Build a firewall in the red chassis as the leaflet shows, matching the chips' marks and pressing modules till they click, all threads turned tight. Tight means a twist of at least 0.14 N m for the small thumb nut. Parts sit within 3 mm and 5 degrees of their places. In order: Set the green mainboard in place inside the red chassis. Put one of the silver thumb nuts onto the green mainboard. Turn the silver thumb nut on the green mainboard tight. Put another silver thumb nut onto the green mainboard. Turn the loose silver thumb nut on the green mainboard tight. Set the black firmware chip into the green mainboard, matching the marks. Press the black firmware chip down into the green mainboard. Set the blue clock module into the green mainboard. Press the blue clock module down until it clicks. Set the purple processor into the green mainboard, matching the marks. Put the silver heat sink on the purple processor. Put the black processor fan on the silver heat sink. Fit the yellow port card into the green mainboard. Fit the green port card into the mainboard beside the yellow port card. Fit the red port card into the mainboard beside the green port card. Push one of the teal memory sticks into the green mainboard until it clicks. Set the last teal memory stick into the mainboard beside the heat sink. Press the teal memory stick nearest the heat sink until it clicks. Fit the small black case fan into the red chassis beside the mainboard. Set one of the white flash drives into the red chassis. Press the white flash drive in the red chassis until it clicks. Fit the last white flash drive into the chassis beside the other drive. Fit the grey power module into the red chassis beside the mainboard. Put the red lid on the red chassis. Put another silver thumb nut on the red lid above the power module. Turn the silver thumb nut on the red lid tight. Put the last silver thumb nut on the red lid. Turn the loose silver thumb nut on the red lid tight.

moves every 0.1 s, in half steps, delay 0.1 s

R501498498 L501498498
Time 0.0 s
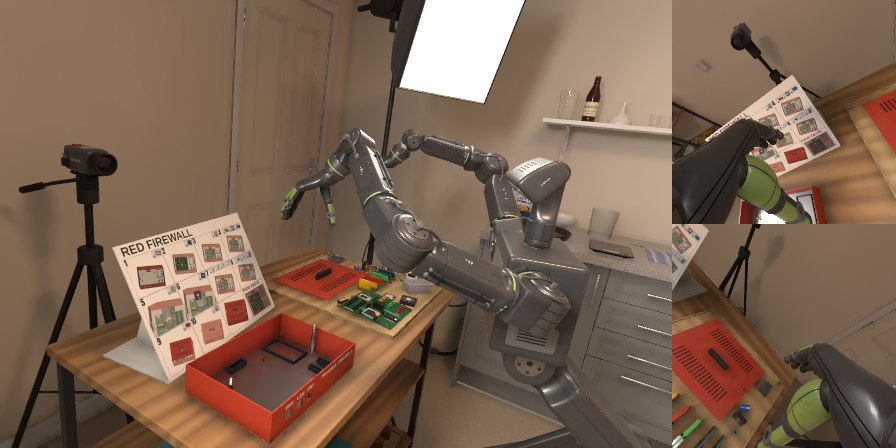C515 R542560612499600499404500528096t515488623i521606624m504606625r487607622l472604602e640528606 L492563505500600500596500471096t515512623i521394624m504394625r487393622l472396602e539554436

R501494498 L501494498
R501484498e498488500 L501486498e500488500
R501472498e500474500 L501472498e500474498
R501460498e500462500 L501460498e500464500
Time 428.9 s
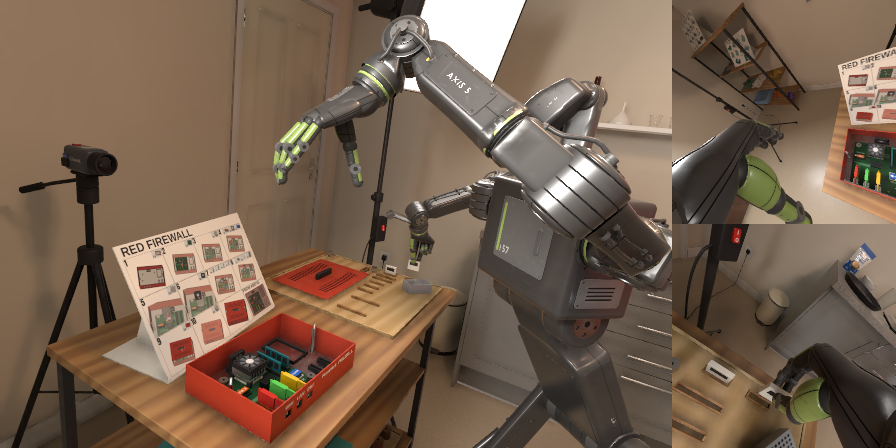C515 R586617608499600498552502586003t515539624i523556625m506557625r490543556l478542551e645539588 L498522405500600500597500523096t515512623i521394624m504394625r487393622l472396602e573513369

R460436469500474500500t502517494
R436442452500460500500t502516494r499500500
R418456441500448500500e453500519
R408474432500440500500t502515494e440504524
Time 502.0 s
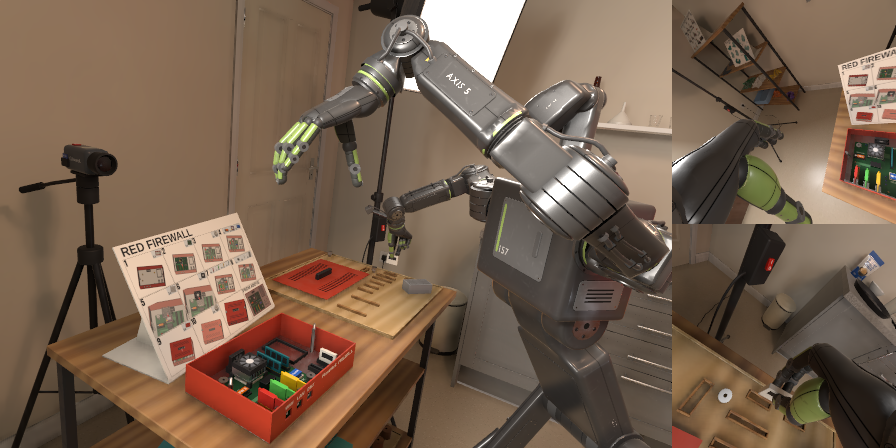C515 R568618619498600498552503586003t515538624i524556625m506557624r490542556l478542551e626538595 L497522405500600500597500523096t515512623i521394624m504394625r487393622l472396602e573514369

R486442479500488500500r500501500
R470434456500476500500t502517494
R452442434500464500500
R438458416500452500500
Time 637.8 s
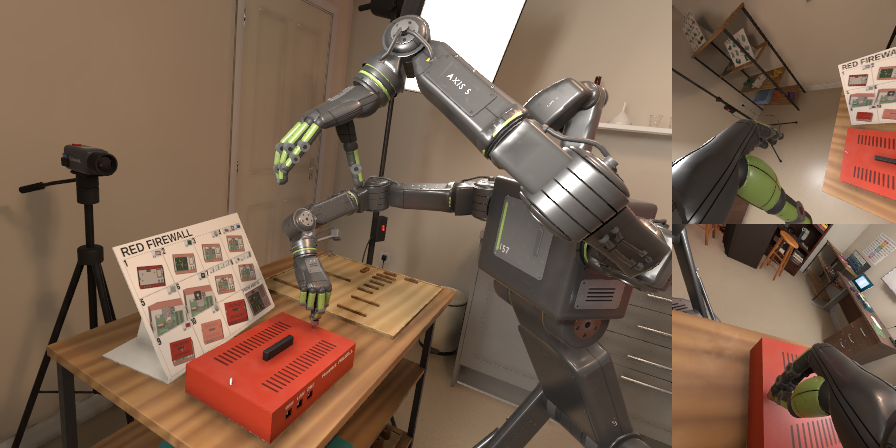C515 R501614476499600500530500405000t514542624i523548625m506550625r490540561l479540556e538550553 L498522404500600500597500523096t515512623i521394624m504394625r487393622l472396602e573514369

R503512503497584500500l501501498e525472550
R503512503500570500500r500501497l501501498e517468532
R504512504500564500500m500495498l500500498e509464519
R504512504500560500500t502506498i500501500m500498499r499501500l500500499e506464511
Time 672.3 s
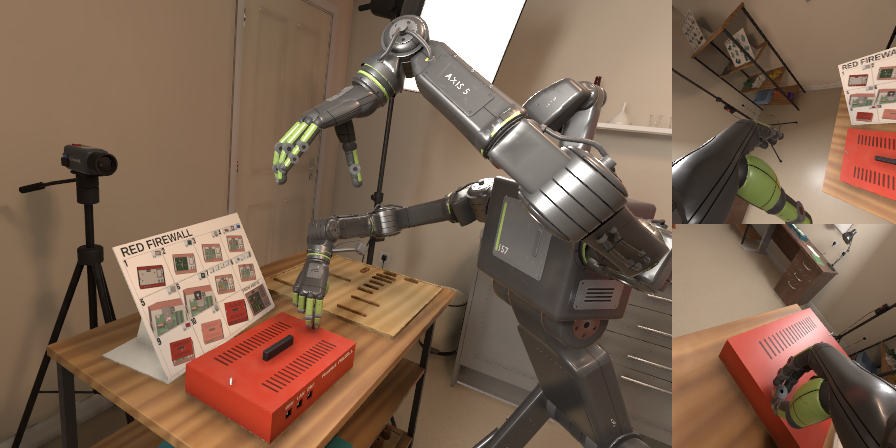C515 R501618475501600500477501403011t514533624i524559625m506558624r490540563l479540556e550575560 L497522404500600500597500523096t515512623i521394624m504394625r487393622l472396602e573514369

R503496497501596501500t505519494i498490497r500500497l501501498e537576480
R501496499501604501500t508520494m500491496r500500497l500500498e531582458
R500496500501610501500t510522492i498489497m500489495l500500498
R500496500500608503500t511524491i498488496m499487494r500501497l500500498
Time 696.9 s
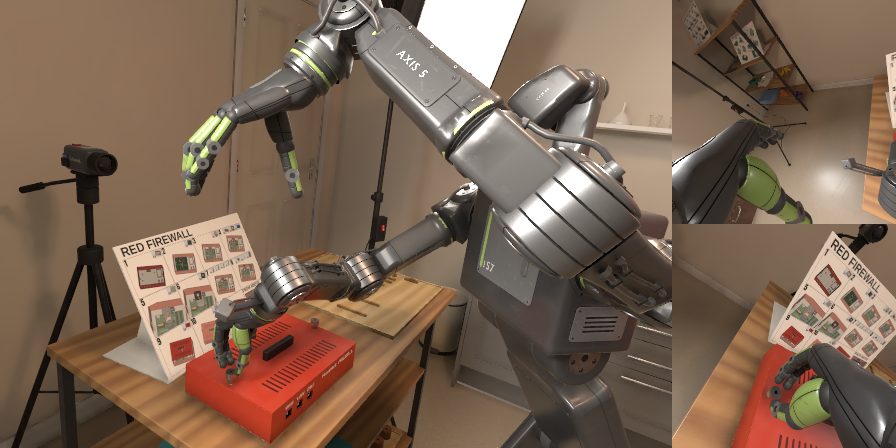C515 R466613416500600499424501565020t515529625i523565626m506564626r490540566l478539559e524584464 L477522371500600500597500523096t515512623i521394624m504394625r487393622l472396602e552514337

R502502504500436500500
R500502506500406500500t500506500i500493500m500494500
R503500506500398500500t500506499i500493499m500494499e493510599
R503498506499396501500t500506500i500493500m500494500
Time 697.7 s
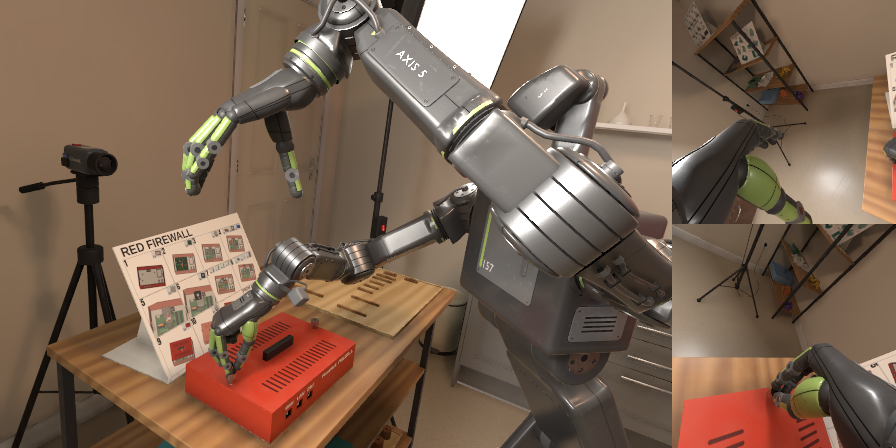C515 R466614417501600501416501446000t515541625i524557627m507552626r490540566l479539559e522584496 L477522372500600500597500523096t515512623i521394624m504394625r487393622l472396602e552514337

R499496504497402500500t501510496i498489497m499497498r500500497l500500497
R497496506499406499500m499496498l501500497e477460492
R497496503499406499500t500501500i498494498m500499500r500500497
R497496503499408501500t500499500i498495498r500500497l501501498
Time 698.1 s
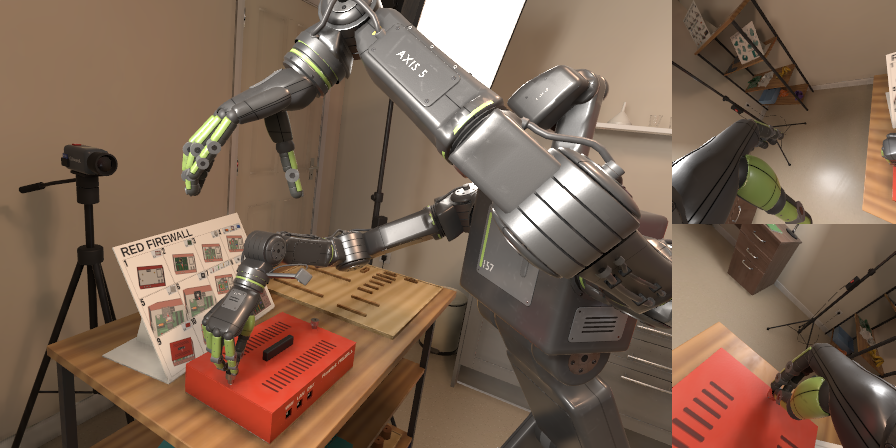C515 R465614417501600501473501404000t516545623i525554627m506552625r490540563l479539557e517577495 L477522371500600500597500523096t515512623i521394624m504394625r487393622l472396602e552514336

R499496501499412501500
R499498501500414500500r500501498l500501498
R500502503499438499500
R502510504500472500500t500505498i498492497m499497498
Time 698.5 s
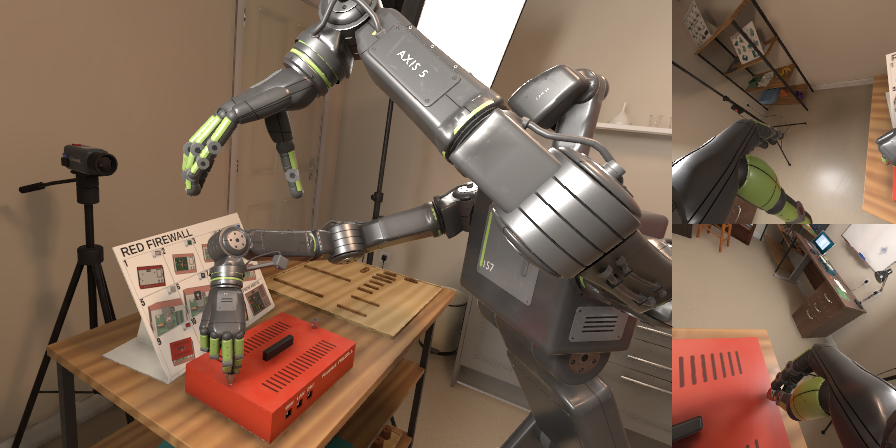C515 R465614417500600499536499407000t516543623i525554626m507552625r490541560l479540554e513568480 L477522372500600500597500523096t515512623i521394624m504394625r487393622l472396602e552514337

R502512507501514501500t500508497i498491497m499496498r499501498l500500499e499506516
R502512507503552500500l500501498
R503512508501574499500r500501497
R503512508501584499500l500501498
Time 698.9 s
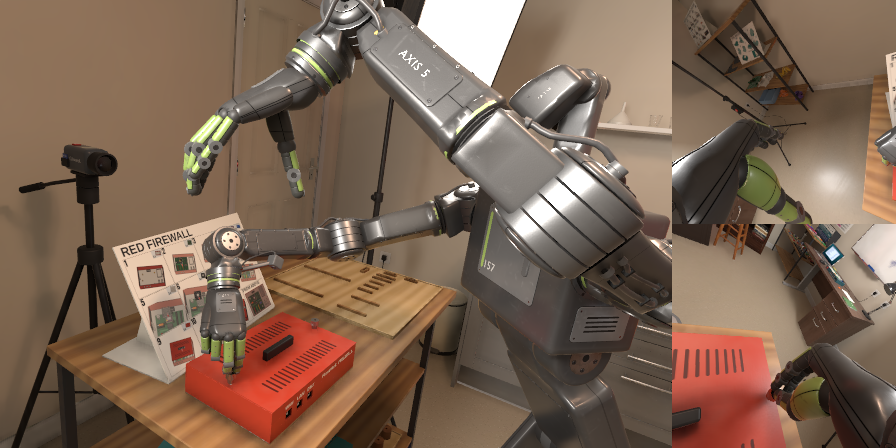C515 R465614417500600499518499402000t515545623i525552626m506551624r490542559l479541553e515573490 L477522371500600500597500523096t515512623i521394624m504394625r487393622l472396602e552514337

R503512506501588499500r500501498
R503512506501592499500
R504512504501592499500
R504512504501592499500
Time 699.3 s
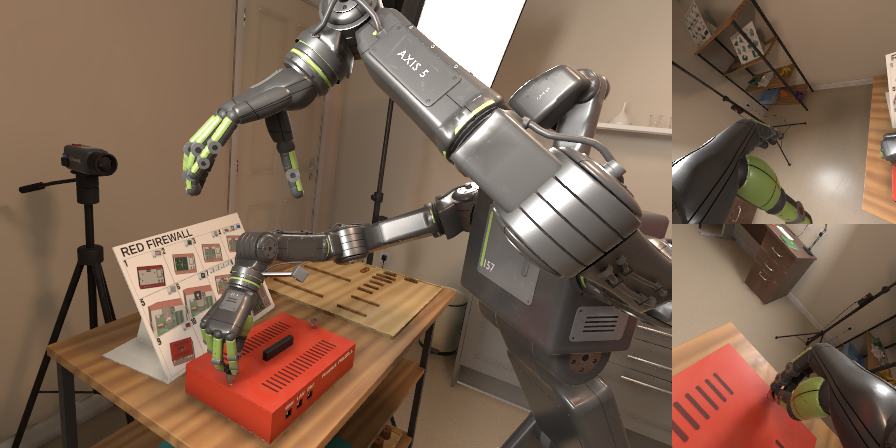C515 R465614417500600499455499411000t515545622i525552626m506551624r490542556l478542551e519578500 L477522372500600500597500523096t515512623i521394624m504394625r487393622l472396602e552514337

R506512503501596499500r500501499
R506512503503604500500
R506512503503612500500
R506512500501616499500
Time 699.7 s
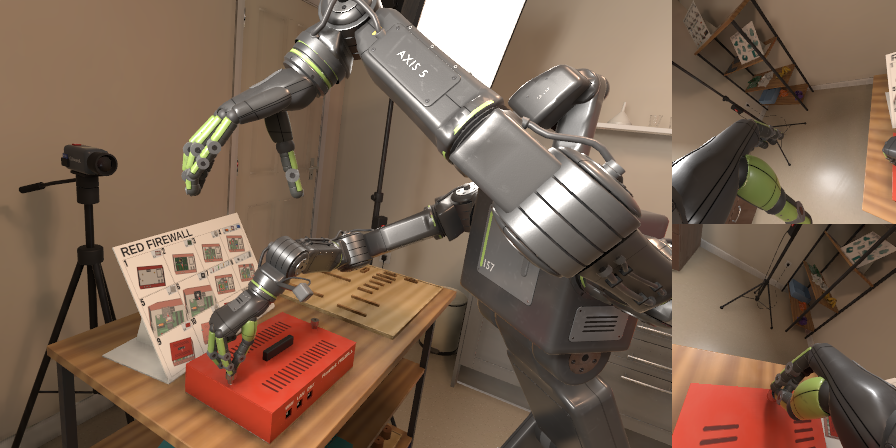C515 R465614417500600499407500463000t515545622i525552626m506551624r490543556l478542551e520583493 L477522372500600500597500523096t515512623i521394624m504394625r487393622l472396602e552514337

R504510498501620499500
R504510498501620499500e506496384
R504506498503596500500e504484404
R506498500503552500500
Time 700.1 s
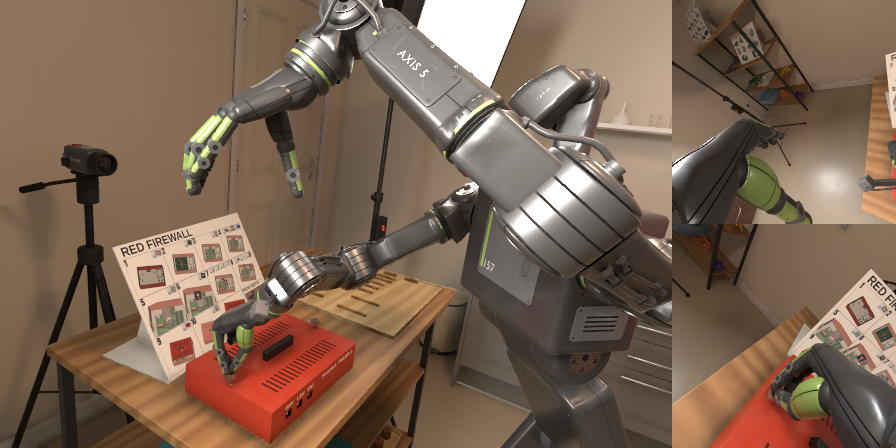C515 R465614416500600499411500546000t515545622i525552626m506551624r490543556l478542551e521582471 L477522372500600500597500523096t515512623i521394624m504394625r487393622l472396602e552514337

R504494501501494499500
R504494504500436500500
R505496507500398500500
R505496507500384500500
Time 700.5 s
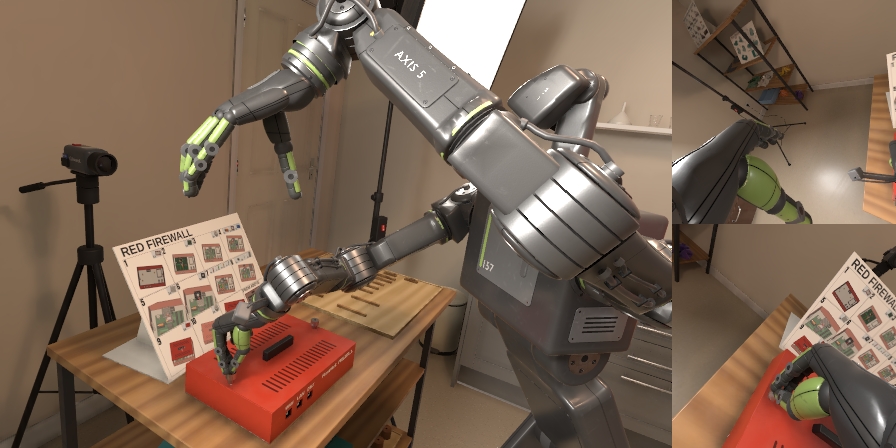C515 R465614416500600500404500529000t515545622i525551626m506551624r490543556l478542551e521584481 L477522371500600500597500523096t515512623i521394624m504394625r487393622l472396602e552514337

R503496506499384499500
R503498506499386499500
R502498504499392499500i497492497
R502498504499398499500t500504499i497493497m500498499l500500499
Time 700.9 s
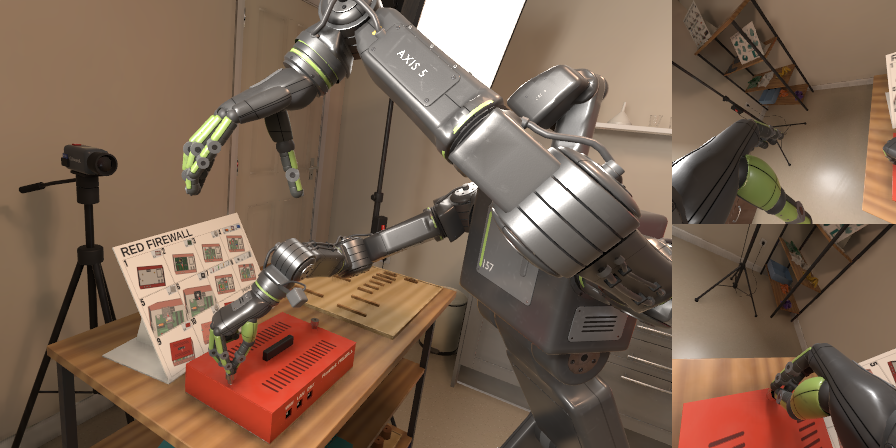C515 R465614417501600500416501446000t516545622i525553626m506551624r490543556l478542551e520581498 L477522372500600500597500523096t515512623i521394624m504394625r487393622l472396602e552514336

R500496506497404500500t500498501i498496498m501500500l501500500
R499496504497406500500r500499502l501499501e479458497
R496496504500408500500r500499503l501499503
R494496503499410501500r500499503
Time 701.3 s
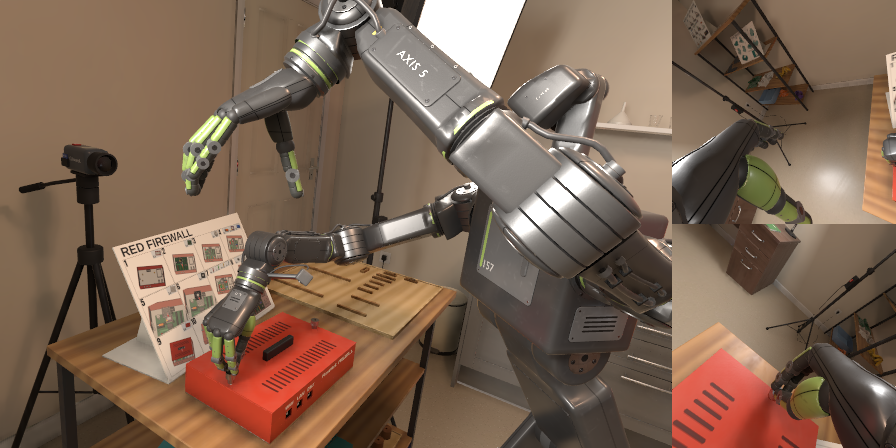C515 R466614417500600500472501404000t516544623i525554626m507552625r490543557l479541551e516574498 L477522372500600500597500523096t515512623i521394624m504394625r487393622l472396602e552514336

R496496502499416499500r500499502l500499502
R497496503499420499500r500499502
R500500503500434500500l500500501
R503508503500464500500
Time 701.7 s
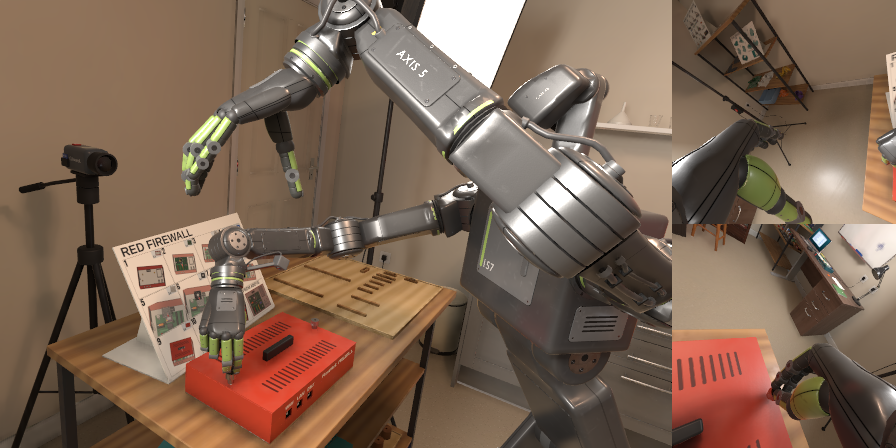C515 R465614417500600499533499406000t516543623i525555626m507552625r490541560l479540554e513567482 L477522371500600500597500523096t515512623i521394624m504394625r487393622l472396602e552514337

R503512506501502499500
R502512507503542500500t499504499i498493498m499498499e508522551
R502512507503570500500t500508497i498491497m499496498r500501499l500500499
R505512507501582499500r500501498l500501498
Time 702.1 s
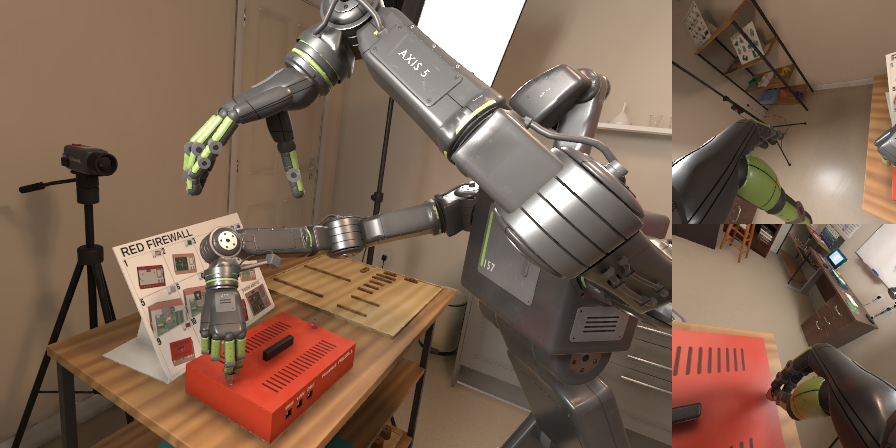C515 R465614417500600500523500403000t515544623i525554626m506552625r490541560l478540555e514570490 L477522371500600500597500523096t515512623i521394624m504394625r487393622l472396602e552514337

R503512506500586500500i497491497r500501497
R503512506500588500500l500501498
R504512504500588500500r499501498
R503512503501588499500
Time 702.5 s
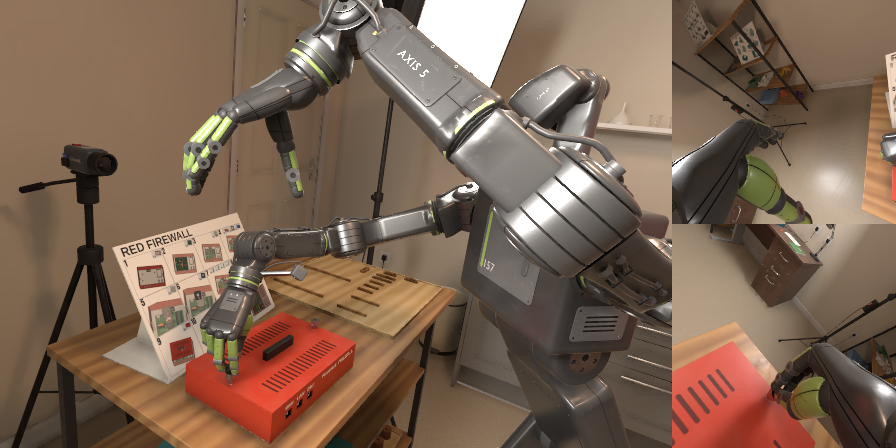C515 R465614417500600499461499408000t515545623i524553626m506551624r490542558l478541552e517574502 L477522372500600500597500523096t515512623i521394624m504394625r487393622l472396602e552514337

R503512503501590499500
R503512503501596499500
R504512501501604499500
R504512501501612499500
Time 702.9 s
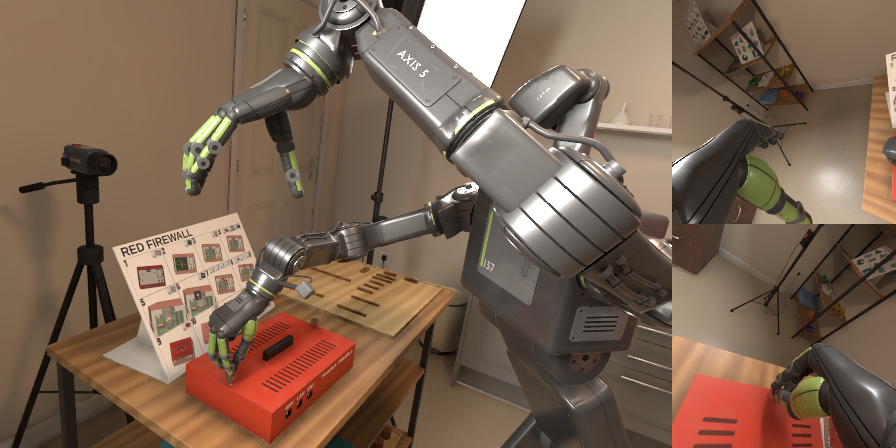C515 R465614417500600499412500453000t515545623i524553626m506551624r490543557l478542552e518578497 L477522372500600500597500523096t515512623i521394624m504394625r487393622l472396602e552514337

R504512501501618499500e500516405
R503510500501620499500e502506391
R503510500503616500500e508498382
R506510500503580500500
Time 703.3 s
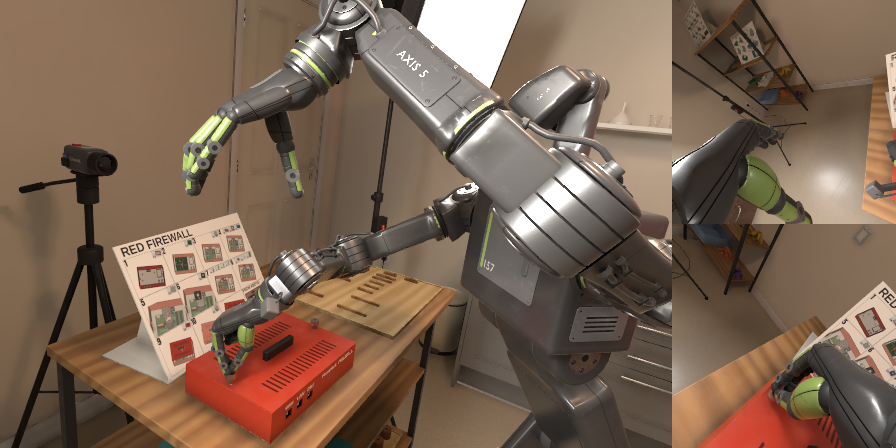C515 R465614416500600498407501536000t515545623i524553626m506551624r490543557l478542552e519579475 L477522372500600500597500523096t515512623i521394624m504394625r487393622l472396602e552514337

R504510501503534500500
hold
R506510503
hold
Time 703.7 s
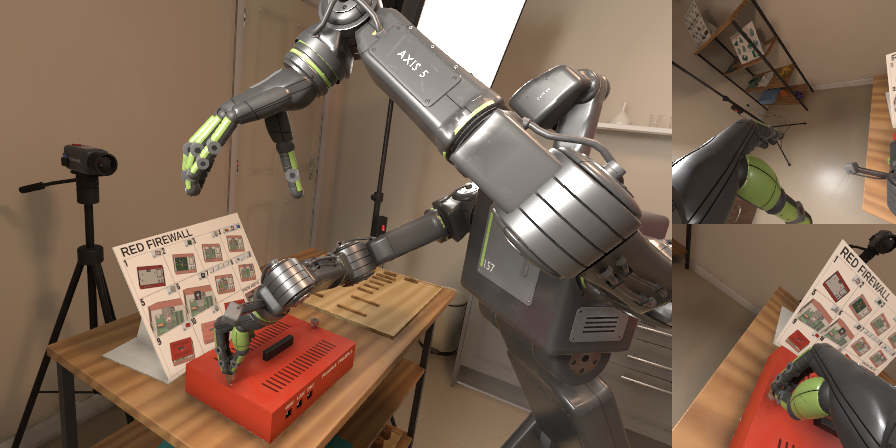C515 R465614416499600499418500557000t515545623i524553626m506551624r490543557l478542552e519579471 L477522372500600500597500523096t515512623i521394624m504394625r487393622l472396602e552514337

R504504501
R504496501501498499500
R504494501499466499500
R504494504499424499500r500500499l500500499
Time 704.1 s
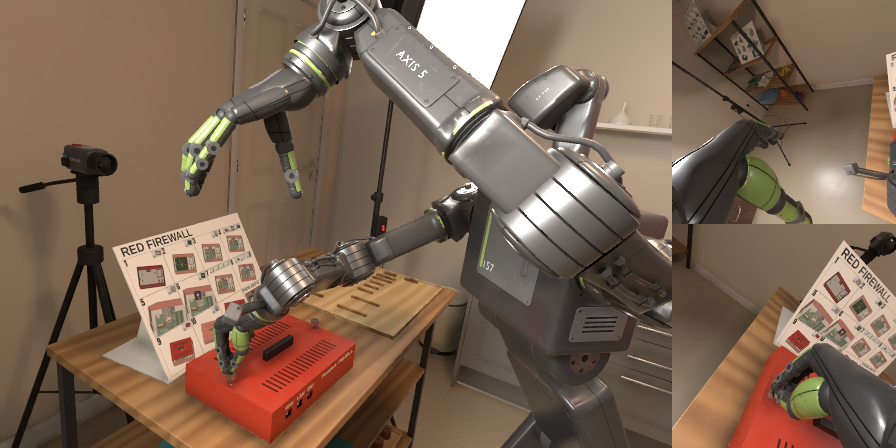C515 R465614416500600500413500548000t516545623i524552626m506551624r490543557l478542552e519579474 L477522371500600500597500523096t515512623i521394624m504394625r487393622l472396602e552514337

R505496507500400500500e493500599
R505496507500394500500e496492599
R504496504499394499500i498492497e500488589
R504498501499394499500l501500500
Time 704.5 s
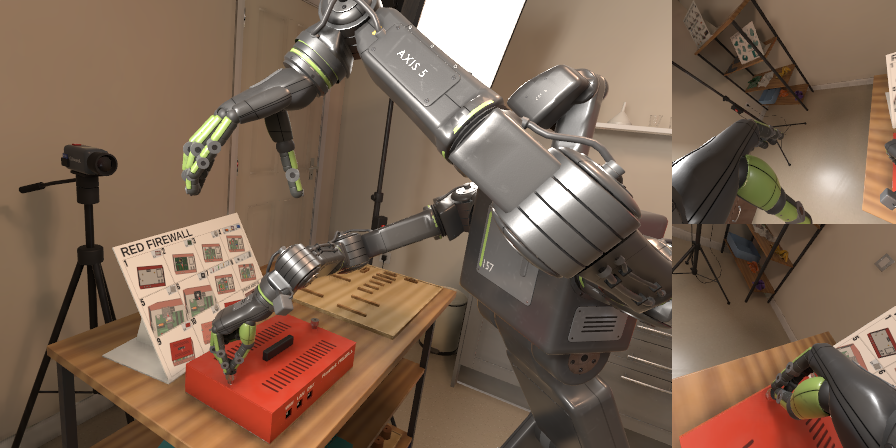C515 R465614417500600500403501474000t516546622i524554627m506551624r490543556l478542551e518578494 L477522372500600500597500523096t515512623i521394624m504394625r487393622l472396602e552514337

R504498501499394499500
R503498503497396500500t500505499m500497499e488454543
R502498504497404500500t499498501i499494498m501500500e478434526
R496496507497414500500r500500502l501499502e479444499
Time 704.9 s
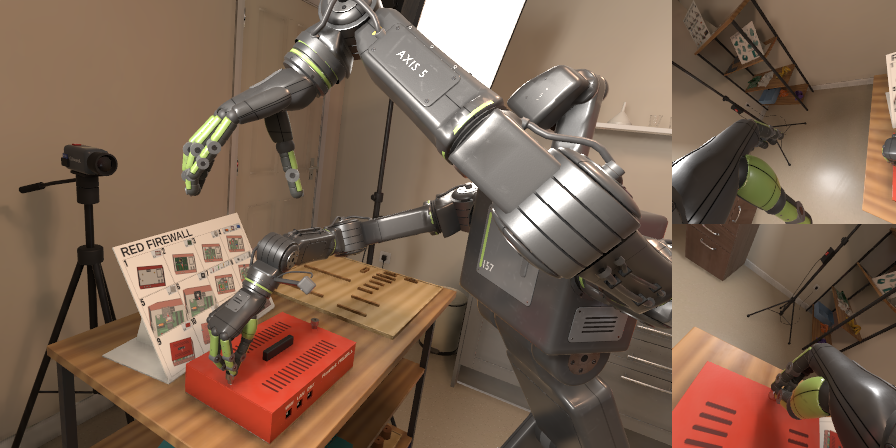C515 R466614417500600501448501414000t516545623i524553626m506551625r490543556l478542551e516569504 L477522372500600500597500523096t515512623i521394624m504394625r487393622l472396602e552514337

R495496506499418499500t500499500r500499503
R494496503499416499500t500501500m499499500r500499503l501499503
R496496502500414500500i498494498r500499502
R499496501500422500500
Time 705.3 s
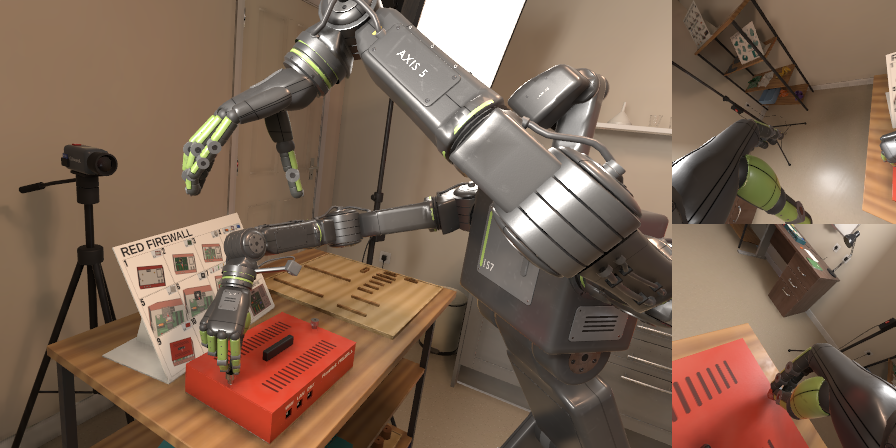C515 R465614417500600500509500400000t516544624i525554627m506552625r490542559l479540554e513565494 L477522372500600500597500523096t515512623i521394624m504394625r487393622l472396602e552514337

R500496500500436500500r500500501l500500501
R500498503500446500500
R500498503500448500500
R502502504500462500500
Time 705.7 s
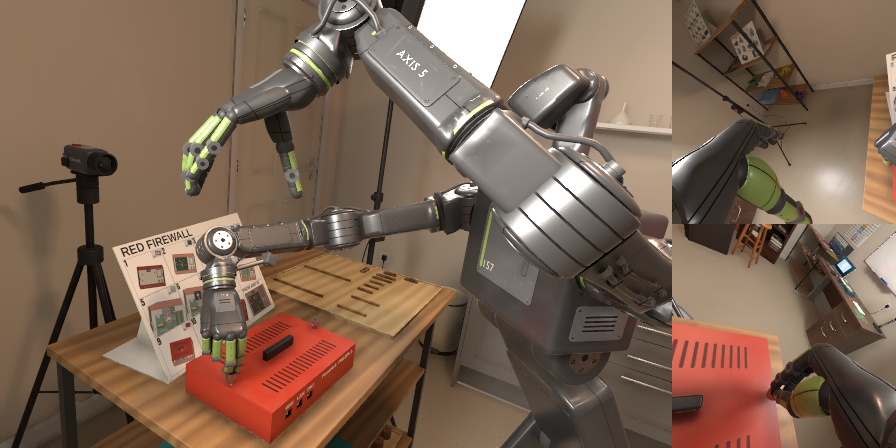C515 R464614417500600499551499414000t516544624i525554627m506552625r490542560l478540555e511561476 L477522372500600500597500523096t515512623i521394624m504394625r487393622l472396602e552514336

R503510503
R503514506503508500500t499503499i498493498m500498499
R503514506503530500500t500507497i497491497m500496498r500500499l501500499
R502514507503544500500t500508497i497491497r500500498l500501498
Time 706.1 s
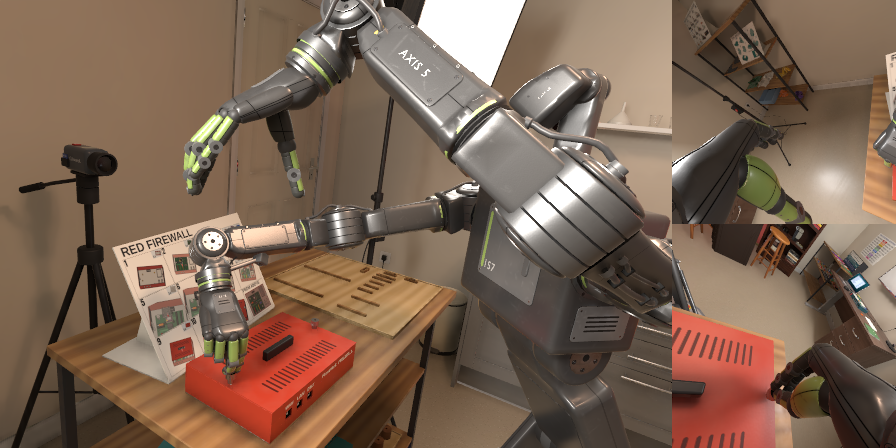C515 R464614417500600499549500413000t515544623i525553627m506551625r490542560l478540555e512561477 L477522372500600500597500523096t515512623i521394624m504394625r487393622l472396602e552514337

R503514506501550499500m500496498r500501497e505526578
R503512506500552500500l500501498
R504512504500560500500r500501498
R504512504501574499500
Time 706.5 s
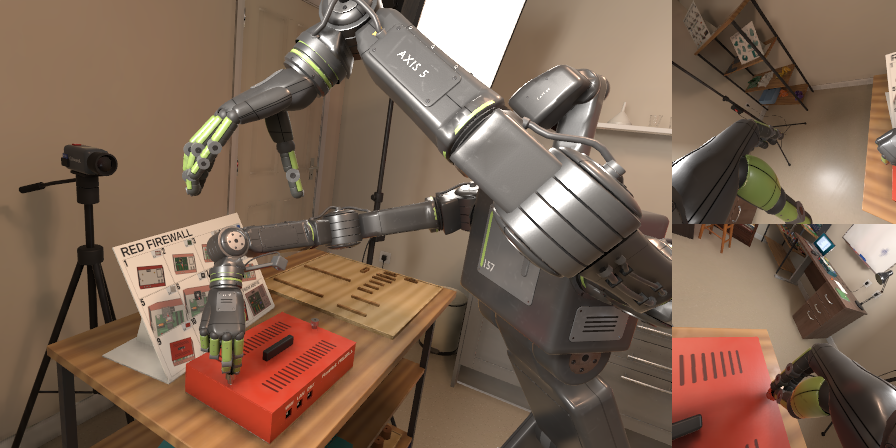C515 R465614417500600500512500401000t515545623i525553627m506551625r490543557l478541552e512565493 L477522372500600500597500523096t515512623i521394624m504394625r487393622l472396602e552514337

R504512504501582499500
R504512504500582500500
R506512503500582500500
R506512503499580499500
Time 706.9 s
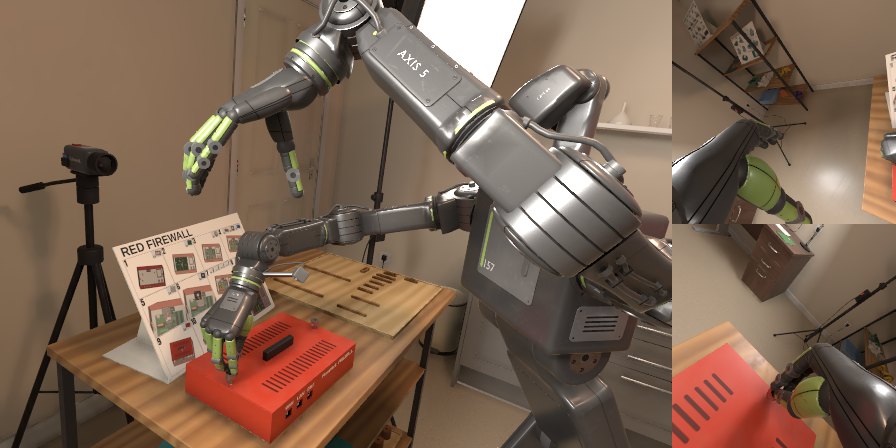C515 R465614417500600500454500411000t515545623i525553627m506551625r490543557l478541552e514566504 L477522372500600500597500523096t515512623i521394624m504394625r487393622l472396602e552514337

R506512503499582499500e500502500
R506512500501586499500
R506512500501592499500
R504512498501604499500
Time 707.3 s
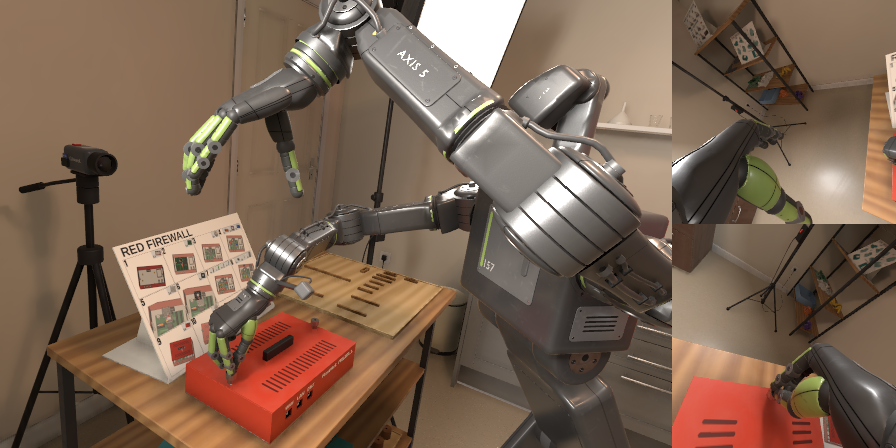C515 R465614417500600499411500455000t515545623i525553627m506551625r490543557l478541552e514567501 L477522372500600500597500523096t515512623i521394624m504394625r487393622l472396602e552514337

R504512498501614499500
R503512497501620501500e500518394
R503512497501620501500e505512382
R501512496503620500500e514506375
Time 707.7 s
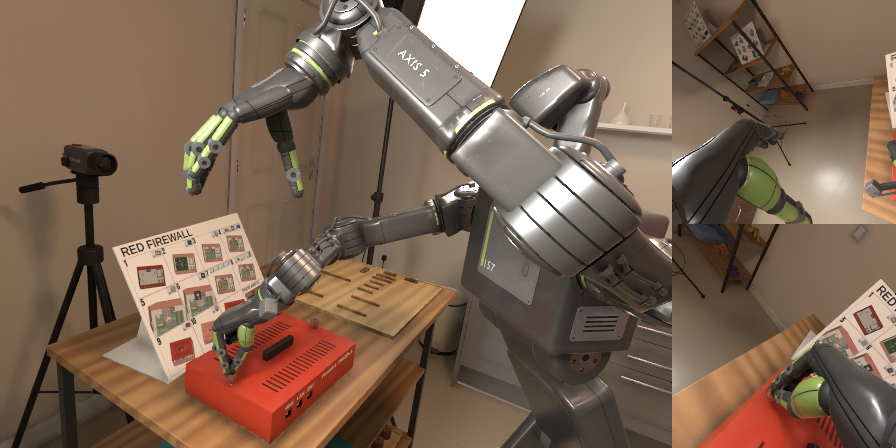C515 R465614417500600499407500538000t515544623i525552626m506551625r490543557l478541552e514570481 L477522372500600500597500523096t515512623i521394624m504394625r487393622l472396602e552514337

R503510497501604499500e518498386
R504502498501560501500
R503496500501506501500
R501494501500448500500r500500499l500500499
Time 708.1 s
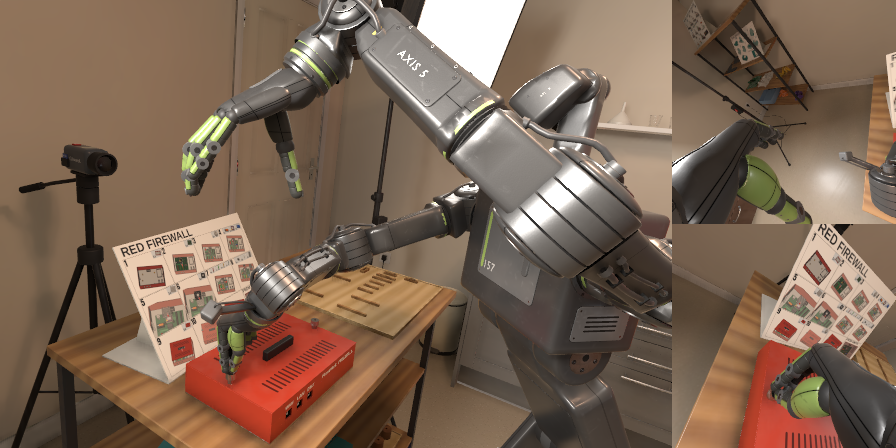C515 R465614416500600500433500574000t516545623i525552626m506551625r490543557l478541552e516569467 L477522371500600500597500523096t515512623i521394624m504394625r487393622l472396602e552514337

R506496503499404501500
R507496507497386500500t501508497m500496498
R505496507499384499500
R503498506500384500500i497491497
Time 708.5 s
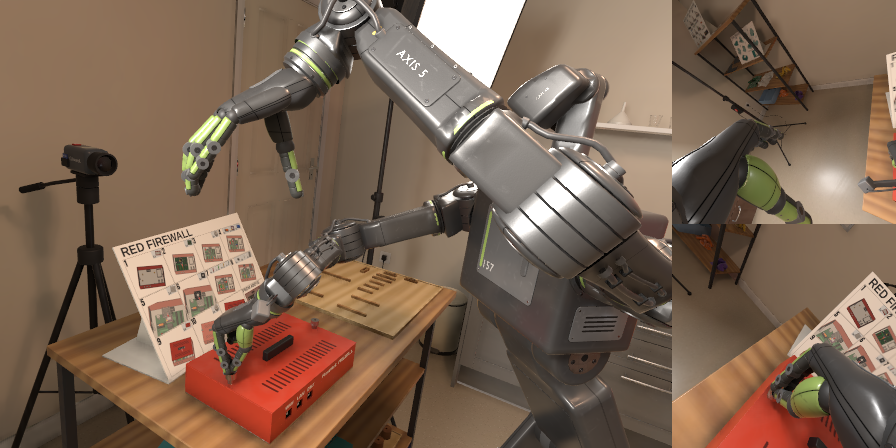C515 R465614417501600500400501505000t516545623i525552626m506551625r490543556l478541551e514570489 L477522372500600500597500523096t515512623i521394624m504394625r487393622l472396602e552514336

R503498503497386500500
R503498503497396500500
R503496503497406500500t500502499i498493497m500498499r500501499l500501499
R502496504499412499500t499500500i498494498m500499500r500500501l501500501
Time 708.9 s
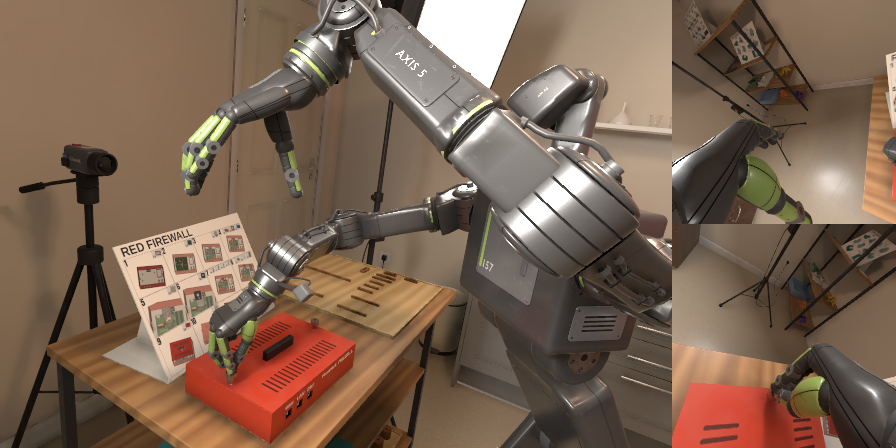C515 R465614417500600500426500433000t516545623i525552626m506551625r490543556l478542551e515568504 L477522372500600500597500523096t515512623i521394624m504394625r487393622l472396602e552514336

R499496504499418499500r500499502l501499502
R496496504497420500500i499496499r500499503l501499503
R496496504499420501500t500502499r500499503l501499503
R497496503500418500500m499500500
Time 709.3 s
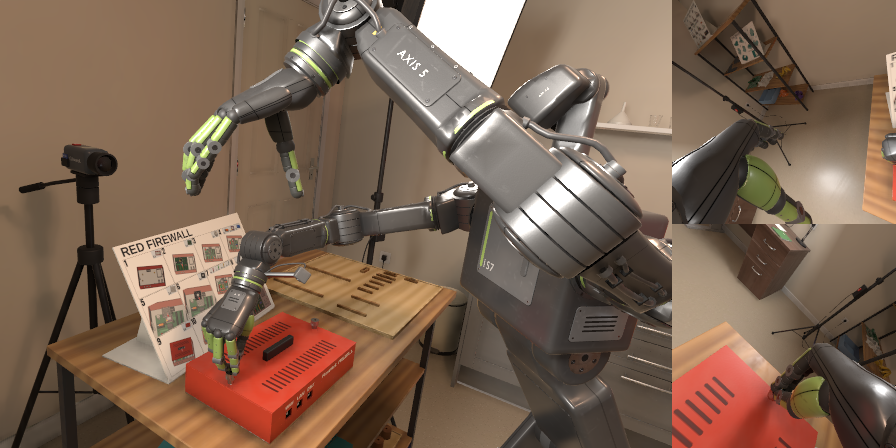C515 R465614417500600500479500402000t516544624i525552626m506551625r490542559l479541553e514566501 L477522371500600500597500523096t515512623i521394624m504394625r487393622l472396602e552514336

R499498501499418499500t500501499
R499498501499430499500i498494498r500500501
R499496501500442500500
R499496501500448500500t500502500m501499499
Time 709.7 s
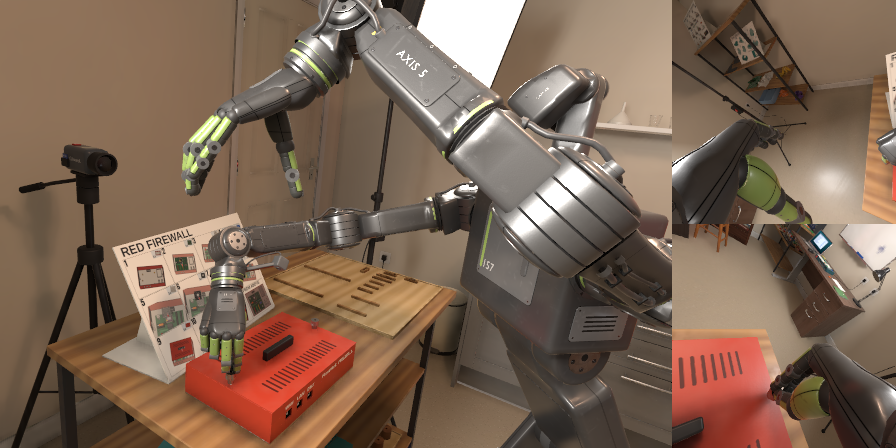C515 R465614417500600499531499405000t516544623i525552626m505551625r490542560l479540554e512564487 L477522372500600500597500523096t515512623i521394624m504394625r487393622l472396602e552514337

R500498503500450500500
R501498501503458500500
R503496503503476500500
Rt499504499i497492498m500497499
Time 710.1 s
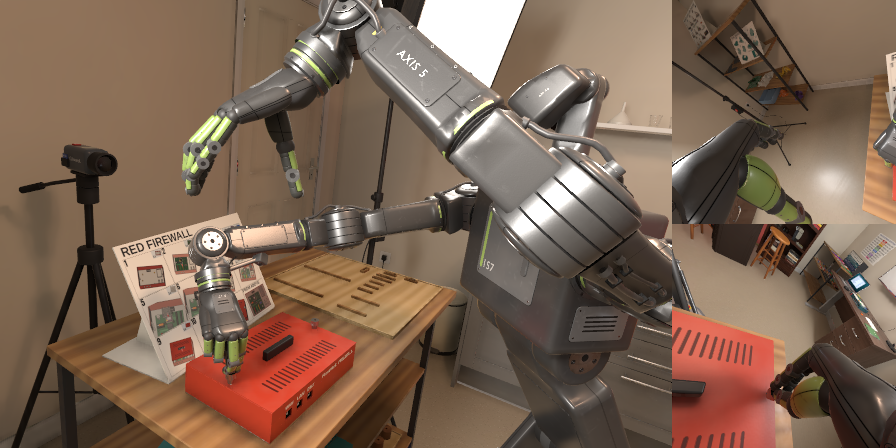C515 R464614416500600499557499418000t516544624i526553626m506551625r490542560l479540554e512559471 L477522371500600500597500523096t515512623i521394624m504394625r487393622l472396602e552514337

Rt500509497i496491497m499495498r500500499l500500499
Rr500501497l500501498
hold
R502500504r499501497l500501498
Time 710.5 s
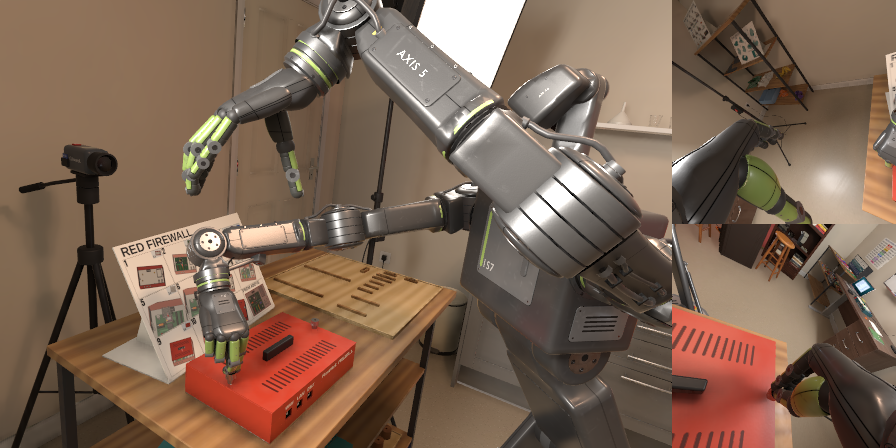C515 R465614417500600499558499418000t516545623i524553626m506550625r490543558l479541553e512559471 L477522372500600500597500523096t515512623i521394624m504394625r487393622l472396602e552514337

R502508504
R502512504500510500500
R502514504501528501500l500500499
R500514506503542500500e497528571
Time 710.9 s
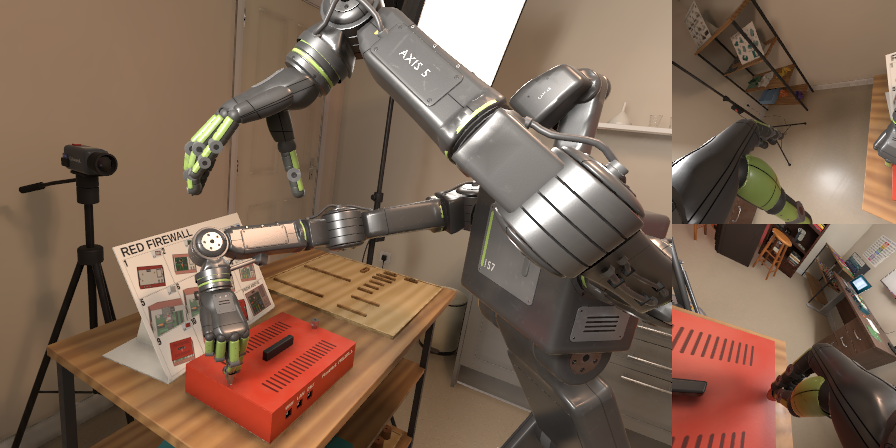C515 R465614417500600499551500414000t516545623i524553626m506550625r490543557l478542551e512561476 L477522371500600500597500523096t515512623i521394624m504394625r487393622l472396602e552514337

R500514506501548499500e502524572
R502512504499550499500
R502514504500558500500
R502514504501572499500
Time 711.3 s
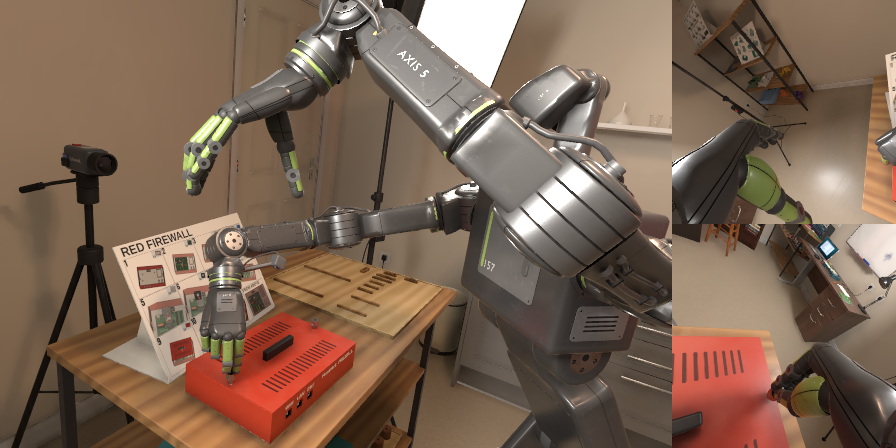C515 R465614417500600499516499401000t516545623i524553626m506550625r490543556l478542551e512565492 L477522372500600500597500523096t515512623i521394624m504394625r487393622l472396602e552514337

R503514506501582499500
R504514504500584500500
R504514504500582500500
R504514504500580500500
